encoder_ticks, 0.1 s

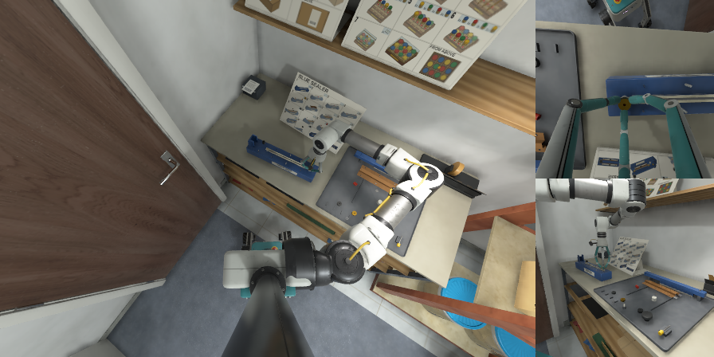R joints 89 57 -103 100 -94 75 -165, 491 -250 91, 1 1 -100, 87 48 1, 18, tips 0 -15 199, 13 8 198, -14 7 199. Torso joints 404. Base. Camera 45 -11 1103, 36 0 -93, -3 -100 0
3056,2697,874,3184,975,2899,166,18,0,-15,199,13,8,198,-14,7,199,404,0,0,2048

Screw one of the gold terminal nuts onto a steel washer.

3051,2696,873,3182,971,2893,166,3,0,3,192,-9,-8,188,9,-8,188,404,0,0,2048
